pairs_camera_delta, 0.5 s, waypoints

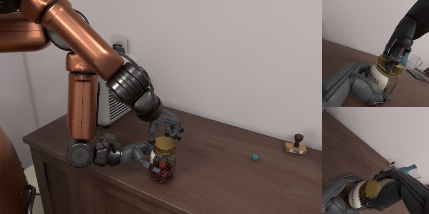R 8 92 729, -3 89 45, 84 -22 49, 48, tips 14 8 105, 21 66 105, 6 70 105, -8 36 47. L 4 149 753, 85 46 -24, -44 40 -80, 59, tips 14 -3 104, 17 -74 105, 3 -74 105, -10 -75 102. Camera 527, 4 -89 -46

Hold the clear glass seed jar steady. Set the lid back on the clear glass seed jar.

R: position x=+2 y=+0 z=-1 rotation rx=-1.6 ry=+44.7 rz=+22.5 grip=-15 thumb thumb_x=+2 thumb_y=+45 thumb_z=-16 index index_x=-3 index_y=-22 index_z=-5 middle middle_x=-1 middle_y=-25 middle_z=-8 ring ring_x=+0 ring_y=+0 ring_z=+0 | L: position x=+0 y=+0 z=+0 rotation rx=-0.2 ry=-0.1 rz=+0.0 grip=-15 thumb thumb_x=+3 thumb_y=-52 thumb_z=-18 index index_x=-1 index_y=+33 index_z=-7 middle middle_x=+0 middle_y=+20 middle_z=-4 ring ring_x=+0 ring_y=+6 ring_z=+0
